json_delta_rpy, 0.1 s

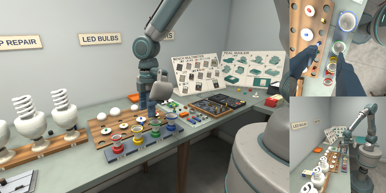R 386 254 114, -5 0 -100, -100 0 5, 57. Base. Camera -42 502 385, 82 -43 -37, -48 -87 -6

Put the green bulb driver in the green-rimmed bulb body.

{"arm": {"position": {"x": 16.1, "y": 10.9, "z": -11.0}, "rotation": {"roll": -0.2, "pitch": -0.7, "yaw": -0.3}, "grip": 0.20}}
